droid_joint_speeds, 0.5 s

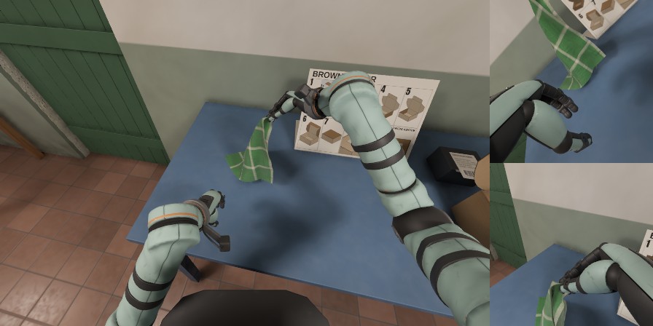R joints 46 29 -16 108 73 -92 89, 542 -69 277, 3 67 -74, 100 -3 1, 0, tips 12 37 105, 17 43 106, 3 40 105. L joints 7 5 -32 138 32 -120 64, 346 69 122, 7 -9 -99, -98 17 -8, 35, tips 13 -16 104, 18 -62 105, 4 -63 105. Torso joints 284. Base. Head 0 46. Camera 116 0 607, 63 0 -77, 0 -100 0

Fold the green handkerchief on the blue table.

[0.17, 0.15, 0.02, 0.19, 0.34, -0.33, 0.31, 1.00, 0.000, 0.000, 0.000, 0.000, 0.000, 0.000, 0.000, 0.000, 0.000, 0.00, 0.00, 0.00, 0.00, 0.00, 0.00, 0.00, 0.57, 0.000, 0.000, 0.000, 0.000, 0.000, 0.000, 0.000, 0.000, 0.000, 0.000, 0.000, 0.000, 0.000, 0.00, 0.00]
